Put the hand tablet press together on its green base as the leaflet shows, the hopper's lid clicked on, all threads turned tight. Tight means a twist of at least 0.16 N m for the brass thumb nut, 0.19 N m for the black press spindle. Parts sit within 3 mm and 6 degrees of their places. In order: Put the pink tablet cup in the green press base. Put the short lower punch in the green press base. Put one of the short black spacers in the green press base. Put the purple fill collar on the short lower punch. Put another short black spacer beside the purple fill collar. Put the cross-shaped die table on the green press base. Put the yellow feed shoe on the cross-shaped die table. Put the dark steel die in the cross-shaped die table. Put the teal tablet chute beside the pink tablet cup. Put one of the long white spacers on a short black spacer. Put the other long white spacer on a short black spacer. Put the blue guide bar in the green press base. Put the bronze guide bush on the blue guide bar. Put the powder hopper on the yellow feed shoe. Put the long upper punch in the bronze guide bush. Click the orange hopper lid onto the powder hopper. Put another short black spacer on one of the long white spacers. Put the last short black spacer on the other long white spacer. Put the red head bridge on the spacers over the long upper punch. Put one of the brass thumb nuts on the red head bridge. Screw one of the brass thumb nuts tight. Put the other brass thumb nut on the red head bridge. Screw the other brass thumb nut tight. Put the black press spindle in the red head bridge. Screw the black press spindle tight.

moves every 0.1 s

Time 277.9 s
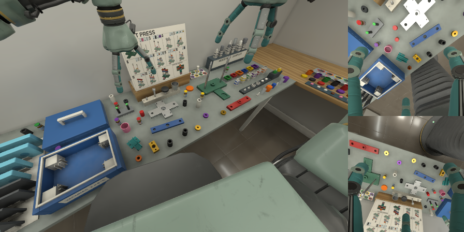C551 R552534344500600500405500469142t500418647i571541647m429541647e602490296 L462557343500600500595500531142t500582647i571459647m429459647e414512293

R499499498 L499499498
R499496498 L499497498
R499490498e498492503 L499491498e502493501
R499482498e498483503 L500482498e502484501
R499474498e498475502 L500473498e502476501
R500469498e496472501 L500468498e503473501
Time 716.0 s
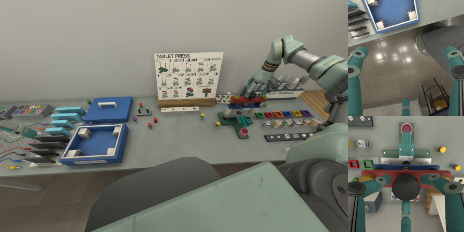C551 R611608378500600500406500534061t500461647i533519647m467519646e622547308 L398556276500600500595500531142t500582647i571459647m429459647e360523223

R499498498500435501500
R500499498500435500500
R500499499501435500500
R499498499501436500500
R499498499500436500500
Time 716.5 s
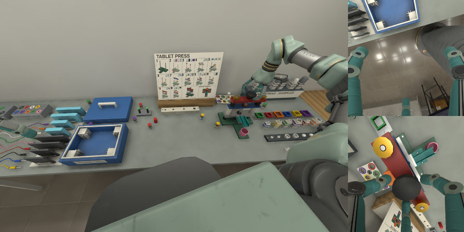C551 R611608378500600500423500436061t500461647i533519647m467519646e622547307 L398556276500600500595500531142t500582647i571459647m429459647e360523223

R500498498500435500500
R500498499500435500500
R500498499500435500500
R499498499500436500500t500504500i496498500m503498500
R499498498500436500500t500505500i495497500m504498500
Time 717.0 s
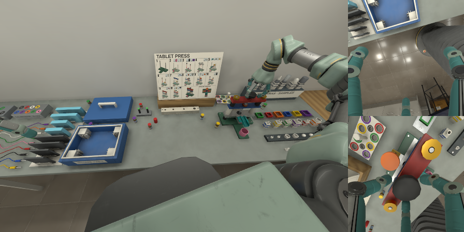C551 R611608378500600500517500402057t500463647i532518647m468518646e622546308 L398556276500600500595500531142t500582647i571459647m429459647e360523223

R499499498500437500500t500505500m504498500
R500498498500444501500t500505500i495497500m504498500e498495501
R500498499500455501500t500505500i499500500m500501500
R500498499500473500500t500503499i496497498m503498499
R499499499500491500500t500508497i489493496m512494496
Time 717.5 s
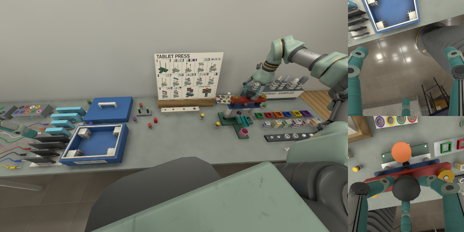C551 R611608378500600500578500437051t500468647i528517647m470517646e622544308 L398557276500600500595500531142t500582647i571459647m429459647e360523223

R500498498500512500500t500513495i482488493m520490493
R499498498501529500500t500515495i481488492m521489492
R500498498501547500500
R500498499500558500500i480490492
R500498499500565500500
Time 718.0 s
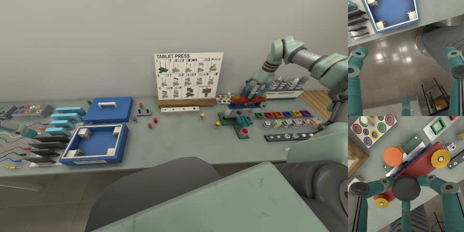C551 R611608378499600500527500404048t500469646i528516646m472516646e622545307 L398557276500600500595500531142t500582647i571459647m429459647e360523223

R499498499500566499500
R499498499500567499500
R499498499500567500500
R499498498500567500500e498500502
R499498498500566500500
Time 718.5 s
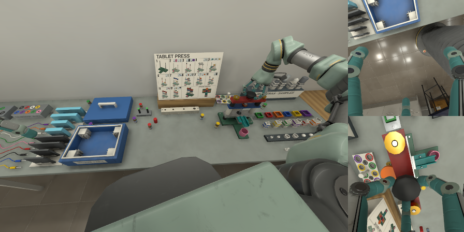C551 R611608377500600500427500431048t500469646i528516646m472516646e622547307 L398557276500600500595500531142t500582647i571459647m429459647e360523223

R499498499500566500500
R499498499500567500500
R499498499500567500500
R499498499500565500500
R499498499500557500500i479492492m517488493
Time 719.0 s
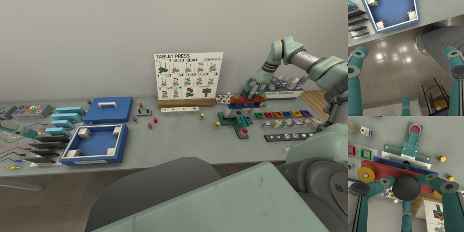C551 R611609378500600500404500529048t500468646i530514646m474517646e622548307 L398557276500600500595500531142t500582647i571459647m429459647e360523223

R499498498500546500500
R499498498500528500500i476495492m514486493
R498498498500513500500
Ri474500492m512481493
R499497499500502500500i474502492m511479493
hold
Rt500511496i480499494m511486494
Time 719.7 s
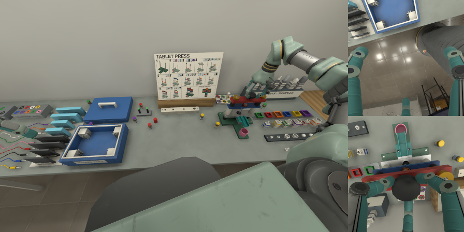C551 R611609377500600500419500558048t500468646i531510646m476520646e622549307 L398557276500600500595500531142t500582647i571459647m429459647e360523223

Rt500504499i493500499m503494499
R499498499500502500500t500499500i501500500m499500500
Rt500498500i502501500m498501500
R499496499t500501500i500501500m499500500
R499489499t500499500i500501500m499501500
R499479498t500497500i503504500m496502500
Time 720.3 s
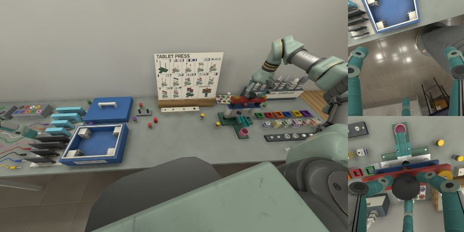C551 R611607377500600500420500559053t500465647i533511647m474521646e622548307 L398557276500600500595500531142t500582647i571459647m429459647e360523223

R497472494t500486499i511511499m488504500
R495471488t500496500i501507500m495498500
R491475480t500492500i505508500m490501500
R488481474t500497500m494500500
R486485470t500490500i508507500m489505500
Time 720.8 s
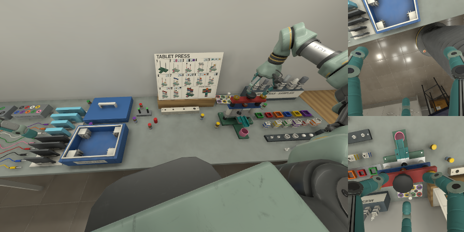C551 R608596372500600500420500559073t500455647i539521647m463523646e625546303 L398557276500600500595500531142t500582647i571459647m429459647e360523223

R486488469
R486489468i505504500m494503500
R486490469
R486491472
R489493477m499500500
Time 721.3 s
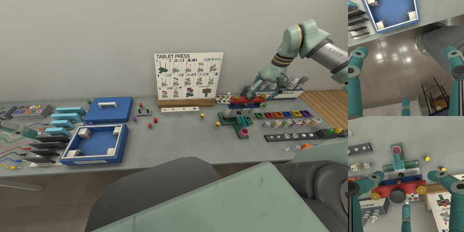C551 R602592358500600500420500559089t500448647i546526647m455527646e631546295 L398557276500600500595500531142t500582647i571459647m429459647e360523223

R493495485
hold
hold
hold
hold
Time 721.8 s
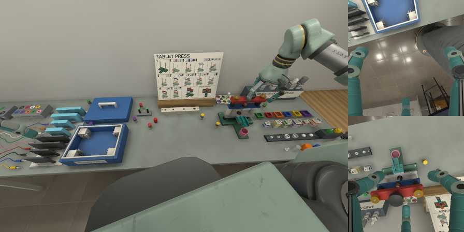C551 R600591354500600500420500559090t500447647i546526647m454527646e632547293 L398557277500600500595500531142t500582647i571459647m429459647e360523223

hold
hold
hold
hold
hold
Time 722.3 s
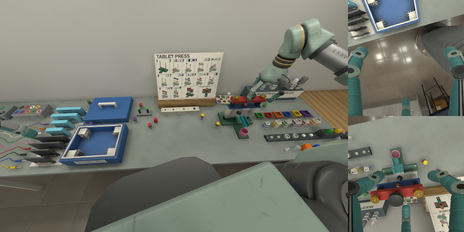C551 R600591354500600500420500559090t500447647i546526647m454527646e632547293 L398557276500600500595500531142t500582647i571459647m429459647e360523223

hold
hold
hold
hold
hold
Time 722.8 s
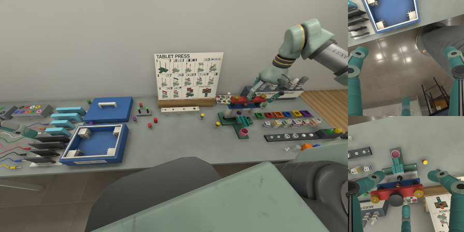C551 R600591354500600500420500559090t500447647i546526647m454527646e632547293 L398557276500600500595500531142t500582647i571459647m429459647e360523223

done
